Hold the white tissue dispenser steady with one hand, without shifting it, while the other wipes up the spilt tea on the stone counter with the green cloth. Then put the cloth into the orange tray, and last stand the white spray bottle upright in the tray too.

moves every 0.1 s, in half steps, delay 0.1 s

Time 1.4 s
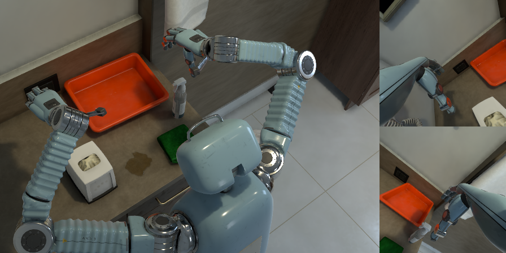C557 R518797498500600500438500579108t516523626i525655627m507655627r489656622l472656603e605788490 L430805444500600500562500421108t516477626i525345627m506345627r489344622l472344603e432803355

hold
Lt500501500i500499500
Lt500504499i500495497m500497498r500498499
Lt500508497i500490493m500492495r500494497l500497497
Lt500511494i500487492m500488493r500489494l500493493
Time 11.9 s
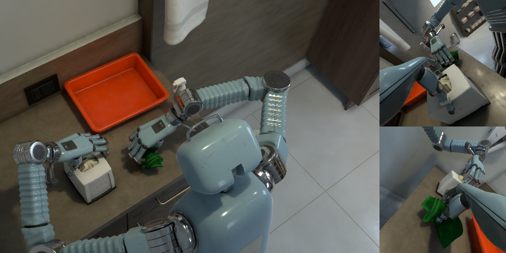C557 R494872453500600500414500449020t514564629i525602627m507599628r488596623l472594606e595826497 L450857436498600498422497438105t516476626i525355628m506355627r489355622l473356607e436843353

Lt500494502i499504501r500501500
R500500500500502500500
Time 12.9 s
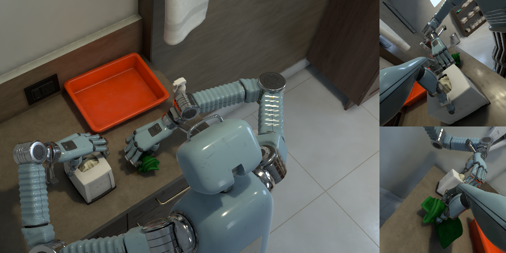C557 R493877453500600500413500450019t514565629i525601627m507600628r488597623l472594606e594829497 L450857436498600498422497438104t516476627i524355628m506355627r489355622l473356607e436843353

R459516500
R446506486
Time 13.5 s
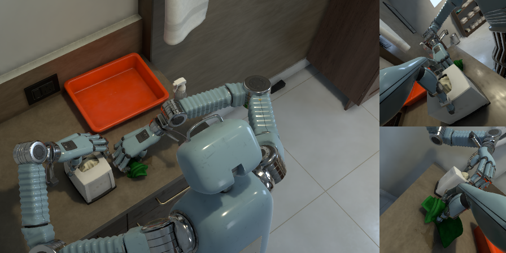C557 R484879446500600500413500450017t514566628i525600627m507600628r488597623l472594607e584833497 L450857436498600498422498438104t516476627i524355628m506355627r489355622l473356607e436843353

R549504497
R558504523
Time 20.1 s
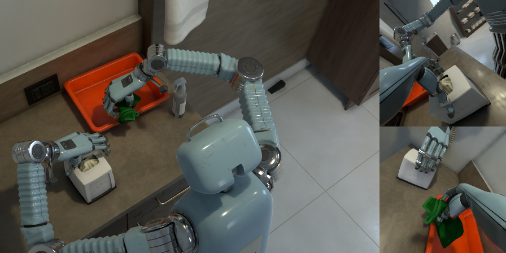C557 R471856490520598504407521470017t513566628i525600626m507600627r488597623l472594607e570811497 L450854436499600499422498438108t516485622i524340624m506340624r488340620l472345602e435842354

R449498561506536489500e435482481 L512424479t500503499m500495496l500496496
R450500557505536491500e435484478 L519432469
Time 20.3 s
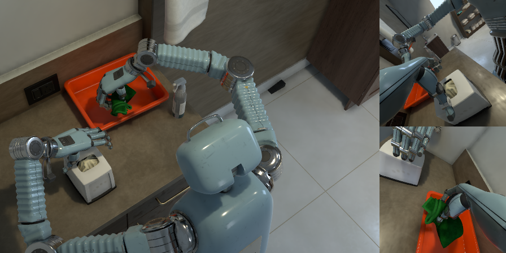C557 R464856498527596502405527486017t513567628i525600626m507600628r488597623l472594607e558808494 L450844434499600499422498438108t516489620i524330618m506331619r488330614l472334592e433836354

R451502555505536491500e433488472 L517450473
R454506555505534491500e427494467 L514472483
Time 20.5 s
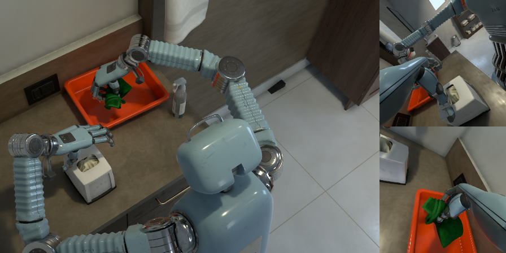C557 R458856505530595499405530499017t513567628i525600626m507600628r488597623l472594607e551807491 L453837431498600499422498438108t516490619i524330618m507330618r488329613l472333591e433833353

R465530543504526493500e443506471 L507488492
R478554527503518495500e463522480
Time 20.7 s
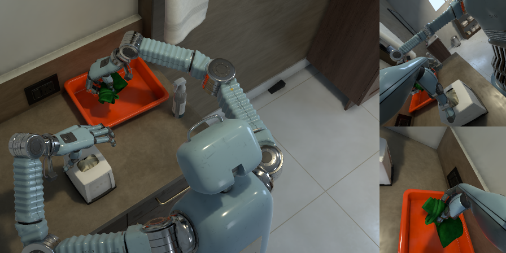C557 R454857510533594496406533510017t512567628i525600626m507600628r488597623l472594607e544808488 L454835429498600499422498438108t516491619i524330618m507329618r488329613l472333591e433832352

R490572515e482534490
R495580504503504499500e496540498
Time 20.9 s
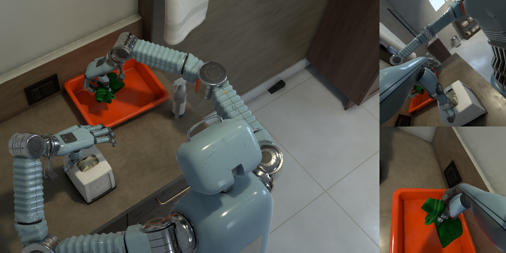C557 R452864512534594494407535514016t512567628i525600626m507600628r488597623l472594607e541812486 L454834429499600499422498438108t516491619i524330618m507329618r488329613l472333591e433832352

R500566500e504534502
R503542499e504522502
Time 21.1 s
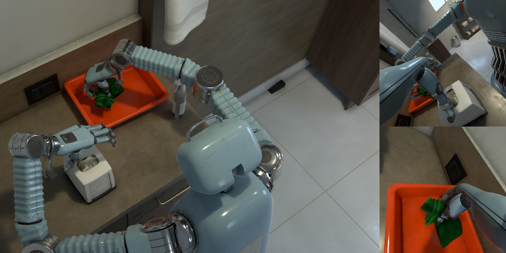C557 R452873513534594494407535515016t512567628i525600626m507600628r488597623l472594607e541816487 L454835429499600499422498438108t516491619i524330618m507329618r488329613l472333591e433832352

R502520501e501510498
R500506500500502500500e499502497
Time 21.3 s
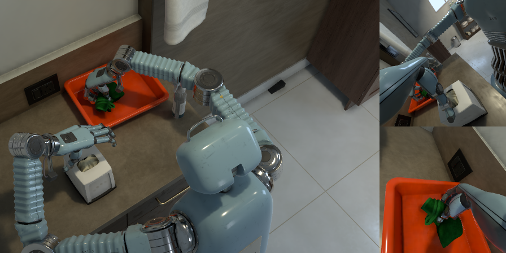C557 R452877513534594495407534515016t512567628i525600626m507600628r488597623l472594607e541817487 L454835429499600499422498438108t516491619i524330618m507329618r488329613l472333591e433832352

Re501498498
hold
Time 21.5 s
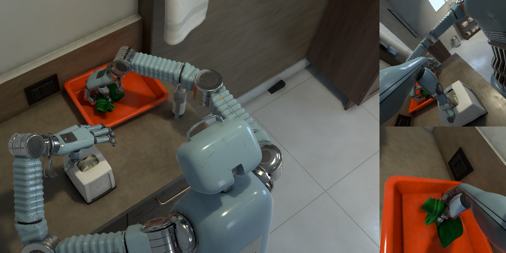C557 R452877513533594495407534515016t512567628i525600626m507600628r488597623l472594607e542817487 L454834429499600499422498438108t516491619i524330618m507329618r488329613l472333591e433832352

hold
Ri498488497m499487497r501496499l500501500
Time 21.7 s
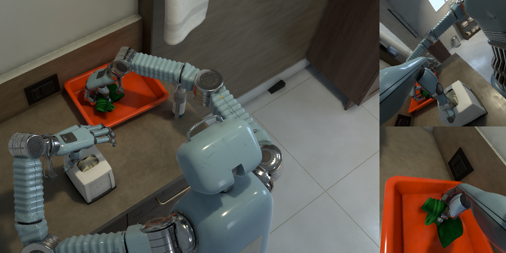C557 R451877513533594495407534515016t512567628i525600626m507600628r488597623l472594607e542817487 L454835429499600499422498438108t516491619i524330618m507329618r488329613l472333591e433832352

Rt505515497i499500502m500500501r501508502l499510504
Rt504487502i500524504m500519504r500526503l496532507
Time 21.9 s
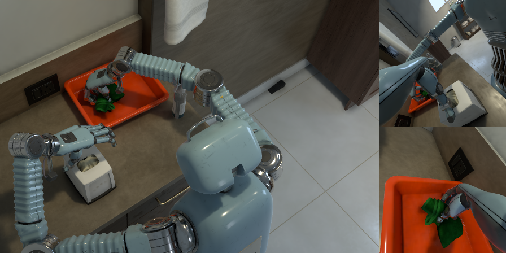C557 R452877513533594495407534515017t512567628i526600627m507600628r488597623l472595607e542817487 L454834429499600499422498438108t516491619i524330618m507329618r488329613l472333591e433832352

Rt504469499i501540501m500537501r500543500l498543503
Rt503467497i499537498m499534499r500538498l501539497
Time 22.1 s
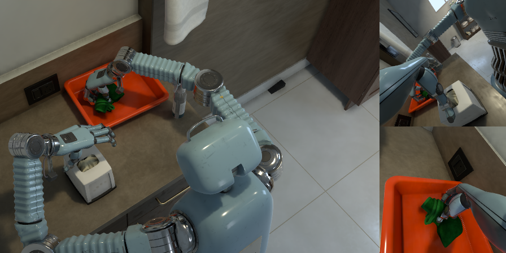C557 R452877513533594495407534516034t515562630i526614630m507612631r489614626l469615614e542817487 L454835429499600499422498438108t516491619i524330618m507329618r488329613l472333591e433832352

R501500498500500500500t501472494i499526495m499524497r500522497l502520494
Rt500490497i499511498m500513497r500509497l503510495
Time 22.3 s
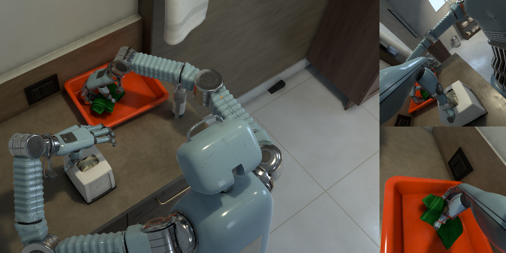C557 R452877513534594495407534516084t517537628i526639629m506637630r489641624l470641610e542817487 L454834429499600499422498438108t516491619i524330618m507329618r488329613l472333591e433832352

Rt499499500i499506499m500506498l502505497
R502498501
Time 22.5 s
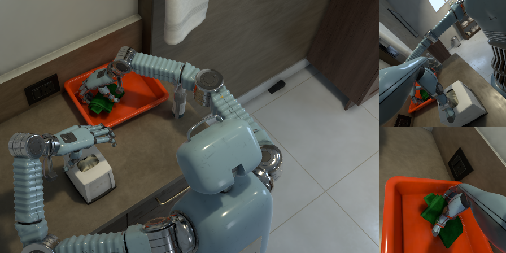C557 R452877513533594495407534516096t517532626i525646627m506643628r488645623l472646608e542817487 L454834429499600499422498438108t516491619i524330618m507329618r488329613l472333591e433832352

R502484501
R503464499i500501500
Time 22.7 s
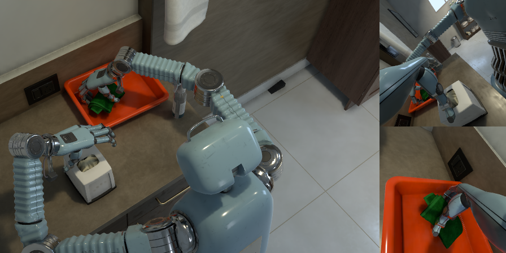C557 R452876513533594494407534516097t516533627i524647627m506645627r488646622l473648606e542816487 L454835429499600499422498438108t516491619i524330618m507329618r488329613l472333591e433832352

R506430497i500498500
R514408496t500505500i501493500m500494500r500494500l500494500
